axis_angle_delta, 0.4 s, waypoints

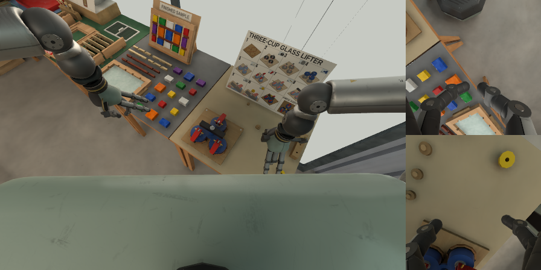R 331 -270 118, 1 0 -100, -100 1 -1, 91, tips 0 -58 145, 23 102 129, 0 51 146, -23 100 132. L 446 311 223, 0 0 -100, -30 95 0, 10, tips 0 15 145, 23 -102 129, 0 -13 146, -23 -102 129. Base. Camera 116 -1 724, 42 0 -91, -1 -100 0

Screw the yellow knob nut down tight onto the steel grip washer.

right position: -5.6 -6.7 -3.2; rotation: -0.02 0.01 1.00 26.4; gripper: 6.2; thumb: 0.0 1.3 0.0; index: 0.0 0.0 0.0; middle: 0.0 -1.8 0.1; ring: 0.0 0.3 -0.3
left position: 0.0 0.0 0.0; rotation: 0.99 -0.11 0.04 0.1; gripper: 1.0; thumb: 0.0 0.0 -0.1; index: 0.0 -0.1 0.0; middle: 0.0 0.0 0.0; ring: 0.0 0.0 0.0
base: 0.0 0.0 0.0
